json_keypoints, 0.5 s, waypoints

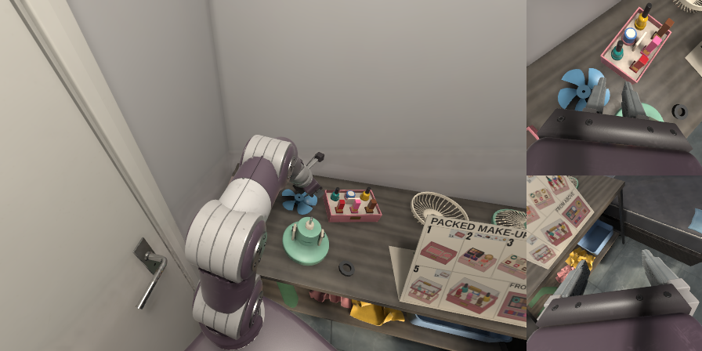R 211 -425 262, 71 -27 -65, -35 -94 0, 94. L 552 278 146, 55 -21 -81, -36 -93 0, 31. Base. Head 42 46. Camera 1 54 806, 52 46 -72, 66 -75 0
{"right": {"points": [125.9, -392.3, 339.9, 231.5, -371.5, 262.1, 191.4, -478.3, 262.6]}, "left": {"points": [485.5, 303.2, 242.6, 542.8, 254.5, 145.7, 560.9, 301.9, 145.9]}, "base": [0.0, 0.0, 0.000], "head": [0.726, 0.803]}

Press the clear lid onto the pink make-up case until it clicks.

{"right": {"points": [125.3, -392.2, 339.6, 231.2, -371.4, 262.0, 191.1, -478.1, 262.5]}, "left": {"points": [359.0, 419.9, 229.3, 435.5, 411.2, 133.8, 424.9, 460.9, 134.3]}}
